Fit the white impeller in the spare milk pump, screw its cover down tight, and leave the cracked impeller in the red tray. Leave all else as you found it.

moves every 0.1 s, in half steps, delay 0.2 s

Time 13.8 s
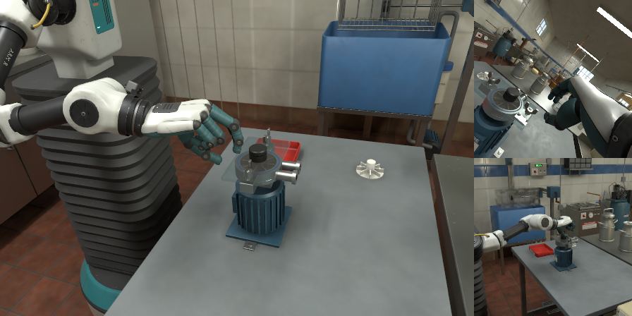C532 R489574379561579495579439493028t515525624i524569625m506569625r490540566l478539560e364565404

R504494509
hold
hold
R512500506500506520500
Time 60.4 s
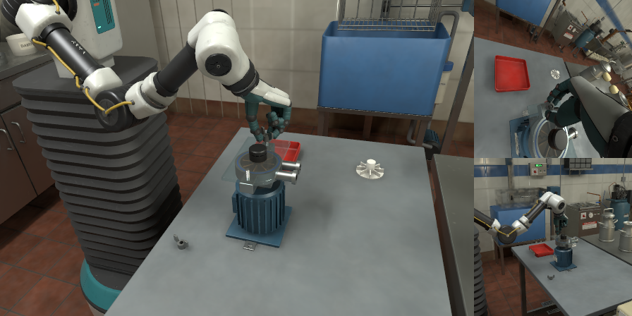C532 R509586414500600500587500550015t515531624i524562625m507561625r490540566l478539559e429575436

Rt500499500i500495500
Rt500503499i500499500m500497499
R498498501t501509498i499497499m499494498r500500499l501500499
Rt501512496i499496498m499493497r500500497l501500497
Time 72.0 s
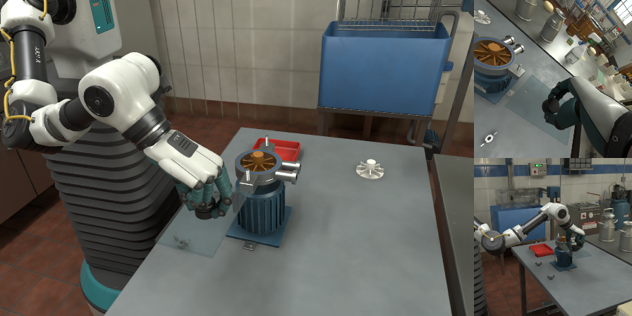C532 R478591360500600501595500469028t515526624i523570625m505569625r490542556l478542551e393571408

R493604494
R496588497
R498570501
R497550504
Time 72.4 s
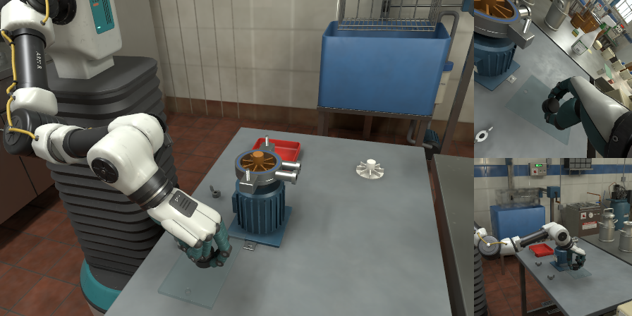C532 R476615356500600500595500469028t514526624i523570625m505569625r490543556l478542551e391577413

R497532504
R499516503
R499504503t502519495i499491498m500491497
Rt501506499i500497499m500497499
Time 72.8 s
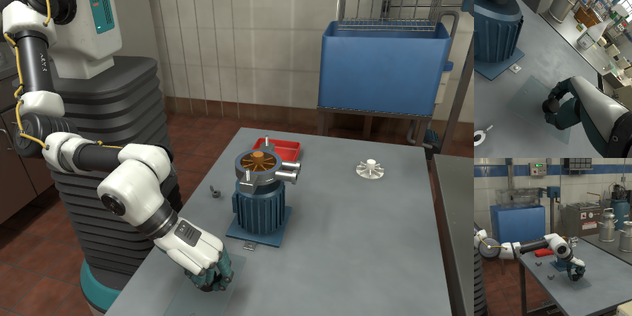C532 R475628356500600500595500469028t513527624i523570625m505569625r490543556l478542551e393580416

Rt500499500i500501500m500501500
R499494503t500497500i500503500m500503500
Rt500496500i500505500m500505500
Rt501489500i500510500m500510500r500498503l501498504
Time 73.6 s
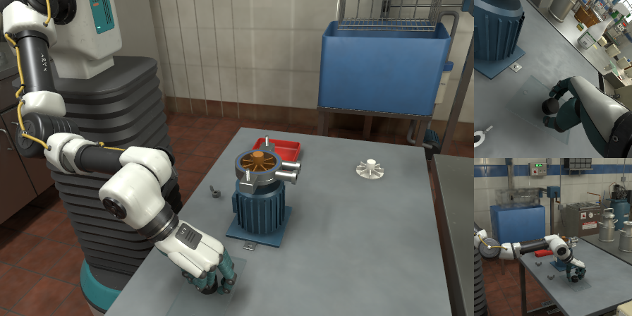C532 R476629356500600500595500469047t514516624i524579625m506579625r490542558l478540553e393580416

R499426503497500499500t501507500i500496500m500495500r500499504l500500503
R496410506490494489500t500506500i500495500
R496412511480486476500m500495500
R499416516469480466500i500499500m500499500
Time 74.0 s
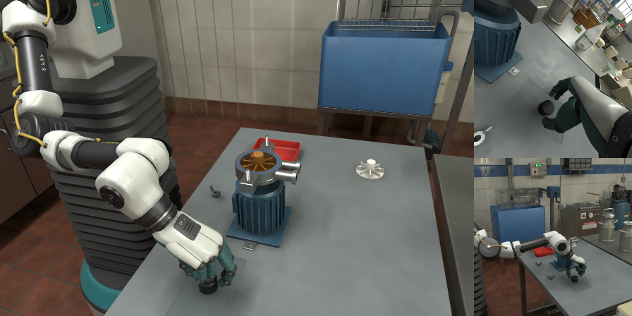C532 R476621356500600499595499469047t515516624i524578625m506578625r490541563l478540558e391579414

R502418523461478461500t501509499i500496500m500495499r500500499l501500499
R510422535460474462500t500502500i500499500m500498500r500501500l501500500
R519422544457472465500t501510498i500494499m500494498r500500498l501500499
R528422555460468477500t499496500i501500500m500501500r500500501l500500501
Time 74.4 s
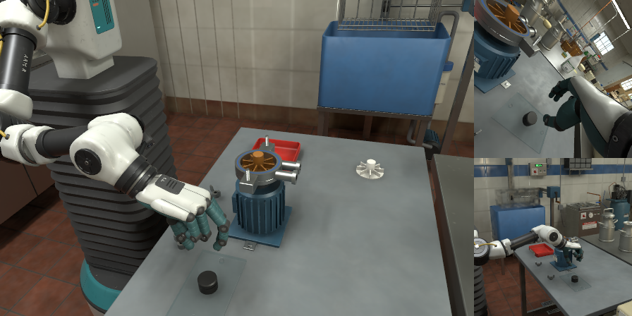C532 R476604358524595480595473484036t515522624i524574625m506573625r490540566l478539559e372575409

R538424566467466491500i500501500
R545434567483468510500i500502501m500503501
R548448568498470528500
R547458566509472538500
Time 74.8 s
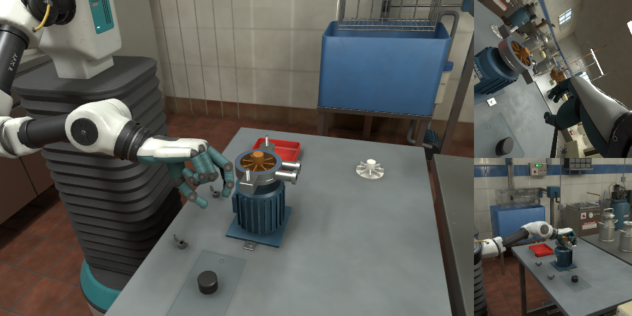C532 R483587369546581463589457517032t515524624i524571625m506571625r490540566l479539559e365571407

R544468561517474541500
R544476556523476544500
R546484560529478546500
R546490565529480544500
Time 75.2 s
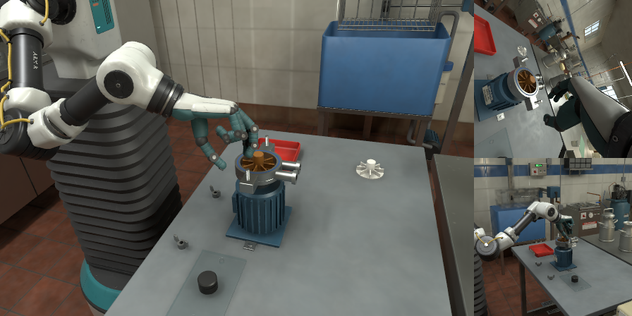C532 R493578383531591475591478535035t515522624i524572626m506572625r490540566l479539560e391576412

R535500556523484534500
R522508538514490520500
R509506520506494508500
R502500510502498504500
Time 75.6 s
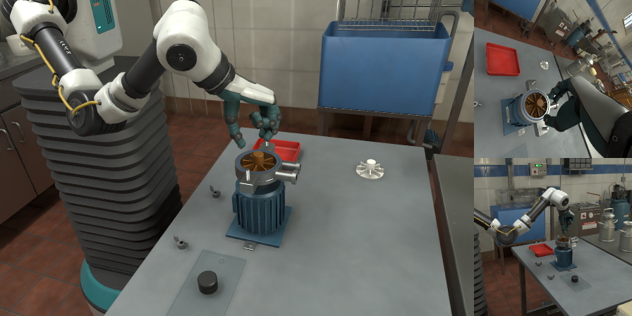C532 R502578396504600497589498546035t515521624i524572626m506572625r490540566l479539560e422569422

hold
hold
hold
hold
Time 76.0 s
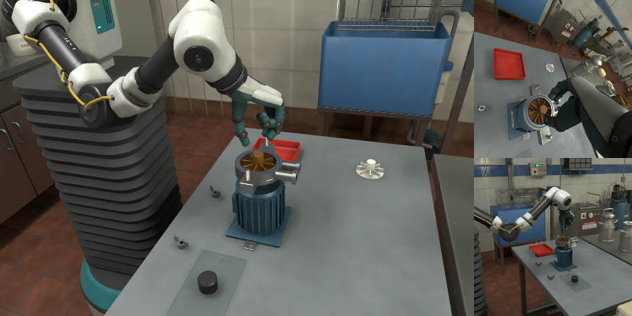C532 R503579399500600500587500549035t515521624i524572626m506572625r490540566l479539560e426568424

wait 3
R496498502
hold
hold
R497518504
R496538506
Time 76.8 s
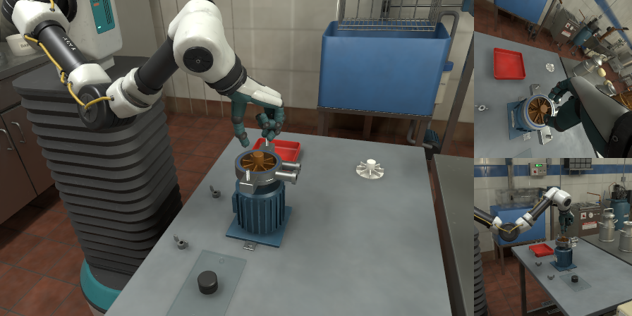C532 R503579399500600500587500548035t515521624i524572626m506572625r490540566l479539560e426568424

R498544505
R499536503t500505500i500494499m500495500
R499522503
R497508504i500494500
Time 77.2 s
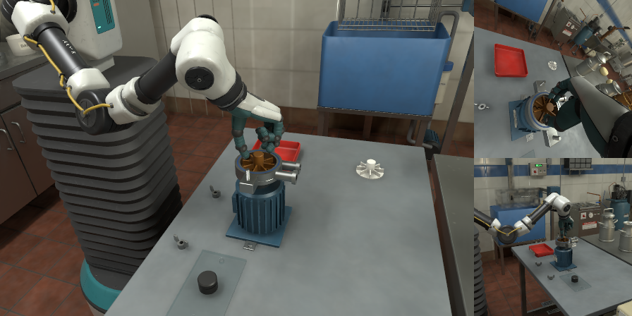C532 R503587399500600500587500548035t515522624i524572626m506572625r490540566l479539560e423571425

Rt500504500i500496500m500495500
Ri500496500m500495500
Rt500503500i500495500
Rt500503500i500496500m500501500
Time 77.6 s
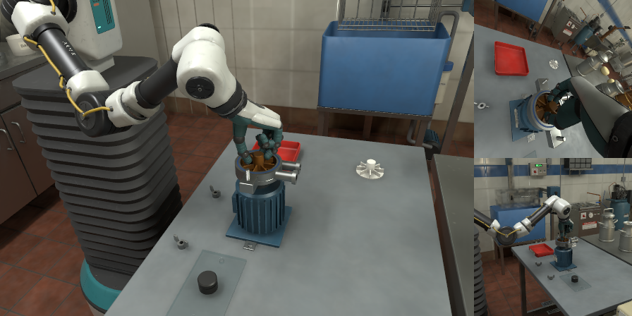C532 R502590399500600500587500549022t515528624i524564625m506565625r490540566l479539560e422573426

Rt500504500i500496500m500501499
Rt500504500i499500500m500501500
Rt500504500i500501500
Rt500503499i499497499m500498500
Rt501509497i499492498m500495498r500500497l500500498
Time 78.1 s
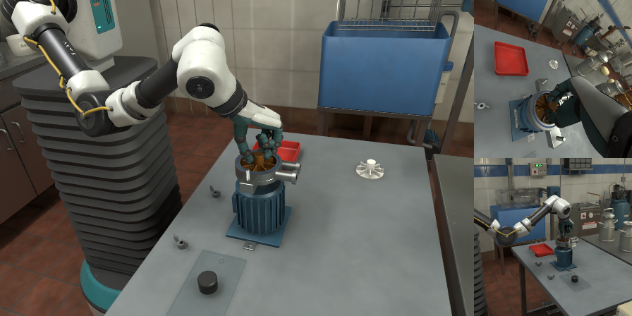C532 R502590399500600500587500549017t515531624i524562626m506566625r490540566l479539560e422573426

R499488503t501514495i499489497m500492497
R499476503t502516494i498489496m499492496r500500497l501500497
R498462501t502519493i498489496m499491496r500500497l501501497
R498452501t502521492i498489496m499489495r500500497
R501448502t501523491i498489496m500487495r500500497l500500498
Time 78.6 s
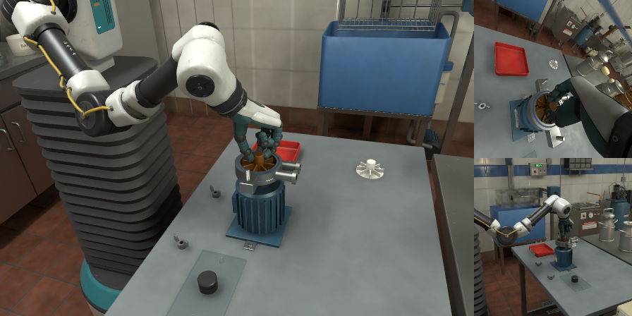C532 R502589399499600500587501548013t515534624i524559625m506565625r490540563l479539558e423572425

R500458509t502513494i499492497r500500497l500500498
R506458532500496500500t502513494i498490496m500496499l500500498
R513456560500492500500t499491505i501500502m500503504r500500506l500499505
R518468580500490500500t499492505m500503504
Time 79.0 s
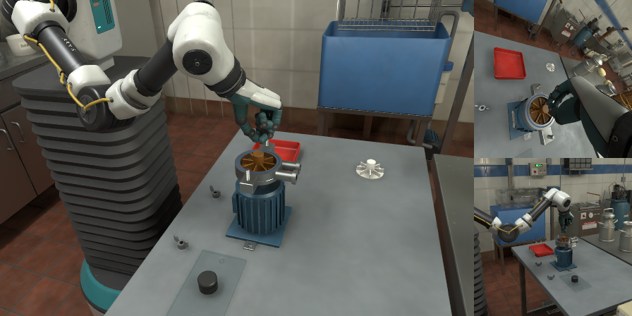C532 R502579400500600500588500548000t516547619i523554623m506554621r490540560l479540555e425569424

R512486558500492500500t499494504i500499501m501501503
Rt500500502i500496500m500497501
Rt500503501
Rm500496500
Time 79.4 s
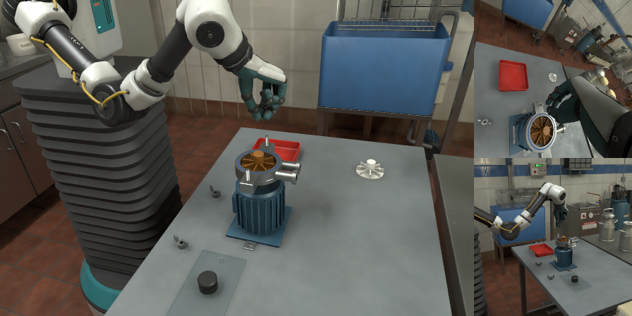C532 R506573413500600500584500554000t515540624i524554625m506557625r490540566l479539559e431569431

Rt501508498i499496499m500497499
Rt502519492i497491496m500492496r500500497l500500498
R499496503t503526487i496487494m499489493r500500498l501500498
R495498489496502491500t503517492i498493497m499494496
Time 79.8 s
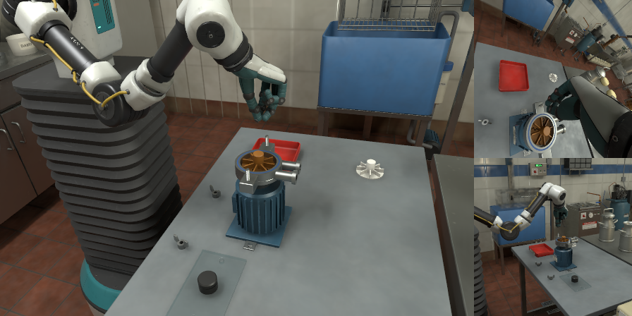C532 R506574412500600500584500554000t515542625i524551626m506553625r490540566l479539560e431569431

R489500472491504480500t501496499i501507500m500508500r500500501l501500500
R484506457493506486500t500478501i502522502m500519502r500500502l500500502
R486510447499506498500t500475501i502518501m500520502
R493516457504506509500i500516500
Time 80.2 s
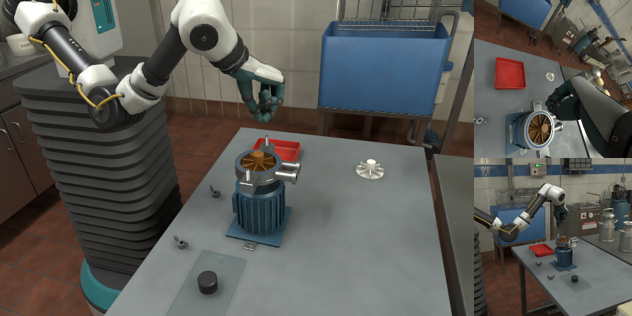C532 R505574409507600497585496553000t515546623i524552625m506553624r491540564l479539558e427571429

R498518477507504514500i499506499
R498512492505502511500t500498500i498503499m500501499
R499502498503502505500
hold
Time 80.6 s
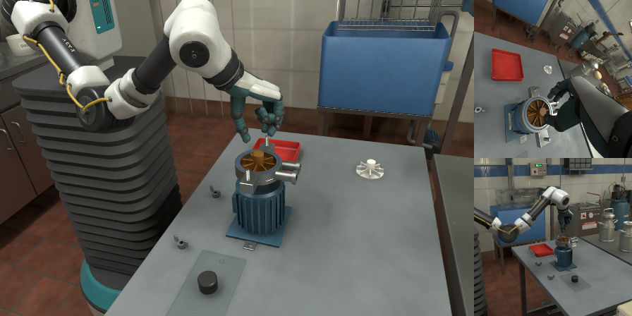C532 R503578400502600499587498549035t515522624i525572626m506573626r491540566l479539560e425569424

hold
R497498504
hold
hold
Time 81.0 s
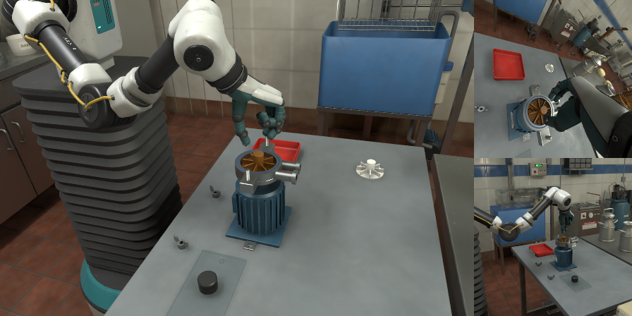C532 R503579399500600500588500548036t515522624i523572625m506572625r491540566l479539560e426568424

hold
R497520504
R497542504
R497546504
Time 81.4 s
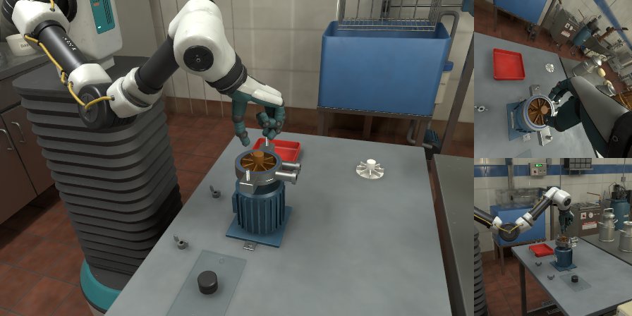C532 R503579399500600500588500548036t515522624i523572625m506572625r491540566l479539560e426568424

R496536502t500505500i500495500m500496500
R498522501
R499508503m500496500
Rt500504500i500495500m500496500
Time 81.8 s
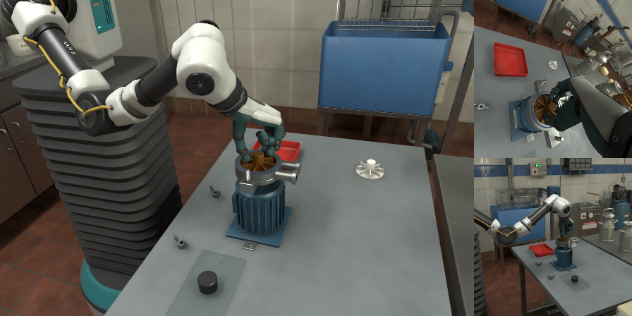C532 R503589399500600500588500548032t515524624i523570625m506570625r491540566l479539560e423572425

Rt500503500i500495500m500496500
Rt500503500i501500500m500496500
Rt500503500m500496500
Rt500504500m500496500
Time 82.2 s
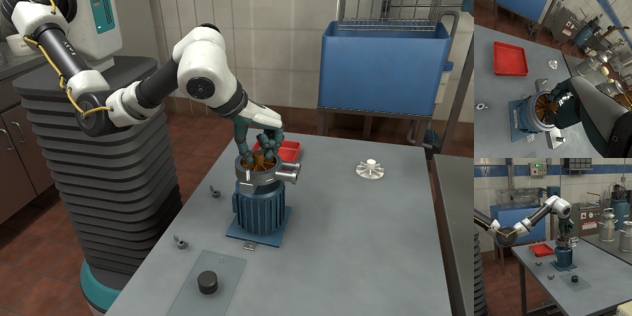C532 R503590399500600500588500548022t515528624i523566626m506565625r491540566l479539560e423573426

Rm500496500
Rt501507498i499495499m500497499
Rt503524490i498486496m500489494r500501498l500500498
Rt503529488i498484495m500486493r500500497
R499494503t502519493i499493498m500489495l501500497
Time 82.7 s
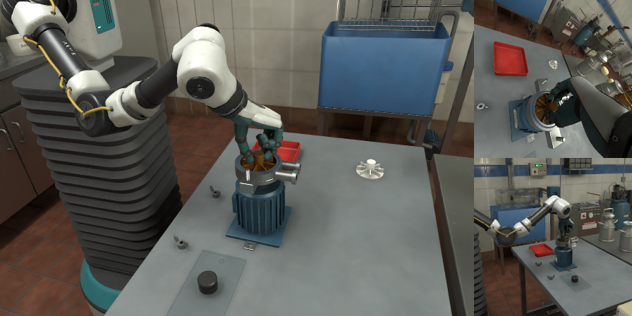C532 R503590399500600500588500548019t515531624i524567625m506563626r491540566l479539560e423573426

R499490503t501522492i499493498m499487494r499500497l501501497
R500486504t502526489i498492497m499484493r500500497
R499482503t503531486i498489496m499482492r500500497l500500498
R499480503t503534483i498487495m499480490r500500497l500500498
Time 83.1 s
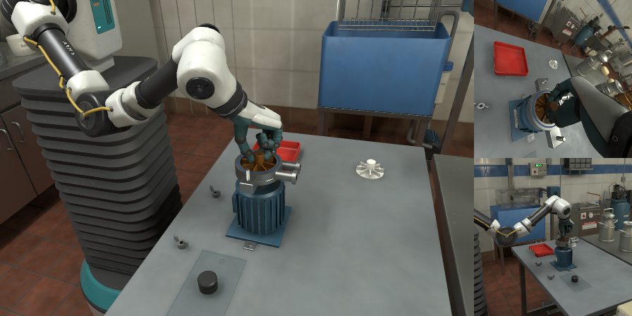C532 R503590399500600500588500548013t516533623i524560624m506563625r490540563l479539557e423573426

R499478503t504538479i497484493m498478487l500500498
R500476504t504539478m498476487r500501497l500501498
R500476504i497484493l500501498
R498470505t504539477m495476486l500501498
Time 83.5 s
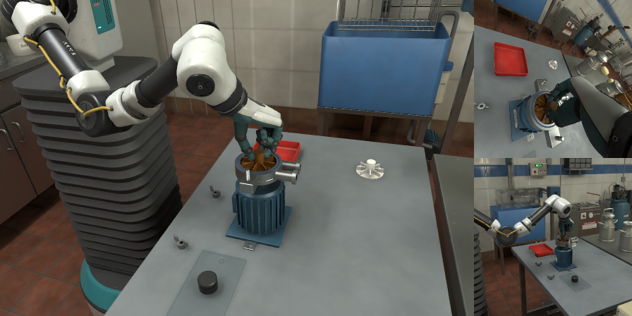C532 R503588399500600500588500548012t516534623i523560624m509563625r490540559l479540554e423572425

R497472504500498500500r499501499
R496478502
R498484501
R499484503t504537478r500501499l500501499
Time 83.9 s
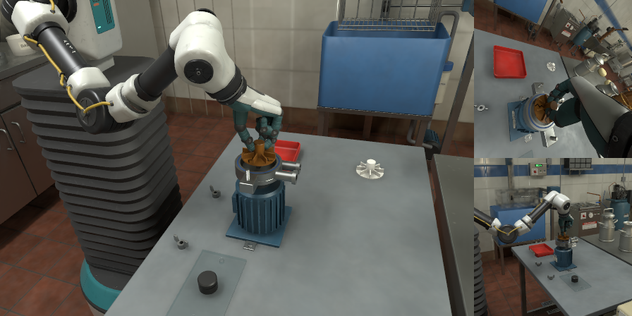C532 R503583399500600500587500549011t516535623i523560624m507564625r490541557l478541552e424570425

R499488503t503535481i498485494m497477487
Rt502528487i498489496m498480490r500501499
Rt502526489i498491497m497481491r500501499
Rt502526488m495481490
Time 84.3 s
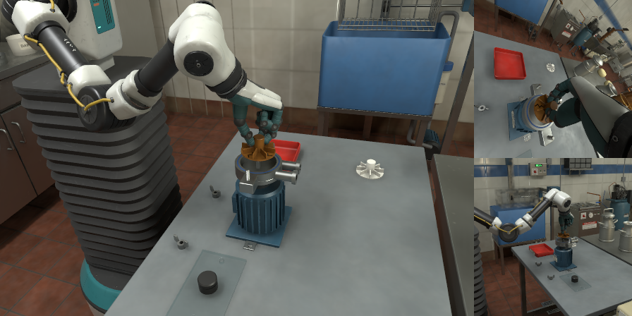C532 R503580399500600500587500549012t516535623i524560624m508563625r490542556l478542551e425569424

Rt502527488
R498492505
R502478519500498500500
R506464537500496500500t500525489m502483492
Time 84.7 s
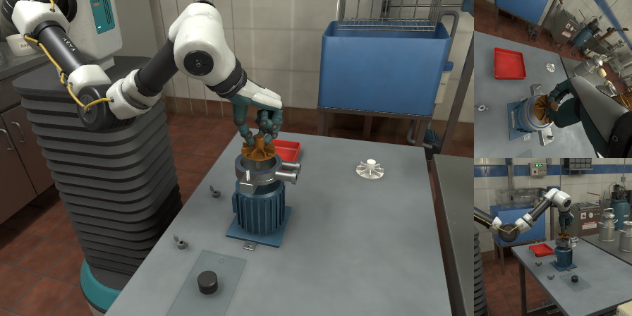C532 R503580399500600500587500549011t517535623i523560624m504563625r490543555l478542551e425569424

R513464565500492500500
R520474588500488500500
R523488600498486501500
R522498602500484500500
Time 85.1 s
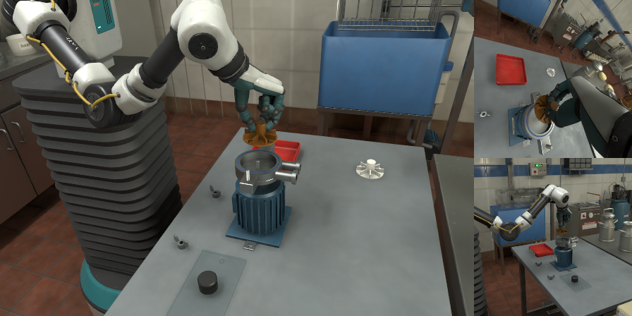C532 R504575407500600500586500552011t517535623i523560624m505563625r490543555l478542551e429569428

R521510601500484500500t499525489m499482491
R519520597500482500500
R521530596500482500500
R521538592500482500500
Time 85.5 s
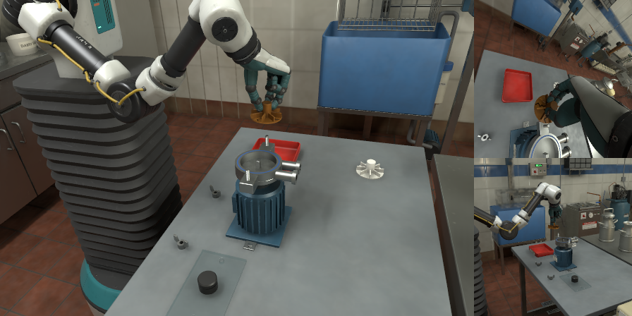C532 R510575428500600500579500561011t517535623i524560624m505563625r490543555l478542551e436572442

R519550586500482500500
R515560579500482500500t498525489m502482491
R514570566500482500500
R511580557500484500500
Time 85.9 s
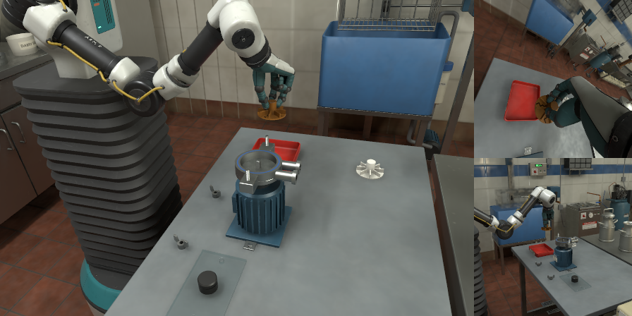C532 R514584448500600500570500572011t517535623i523560624m503563625r490543555l478542551e439576459

R507586543500486500500t499527488i498490496m500481490
R505586529499488498500t499525489i498492497
R503568516499492498500t500527487i498491496
R499544507t501531484i498489495m502478488
